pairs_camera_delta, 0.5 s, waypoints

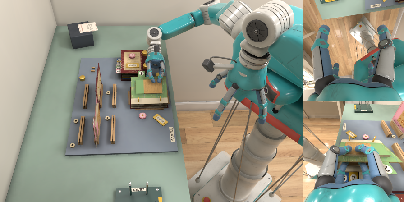R 18 -83 1141, 4 95 -32, -76 24 61, 17, tips 0 -15 123, 14 0 124, 0 15 123, -14 0 124. L 204 0 655, -3 66 75, -66 -58 48, 126, tips 0 73 123, 73 0 123, 0 -73 123, -73 0 123. Base. Camera 883, 3 -66 -75

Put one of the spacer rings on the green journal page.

R: grip=+25 thumb thumb_x=+0 thumb_y=-12 thumb_z=+0 index index_x=+13 index_y=+0 index_z=-1 middle middle_x=+0 middle_y=+13 middle_z=+0 ring ring_x=-13 ring_y=+0 ring_z=-1 | L: position x=+0 y=+0 z=+0 rotation rx=-0.1 ry=+0.0 rz=+0.0 | base forward=+1 left=+0 turn_left=+0.0
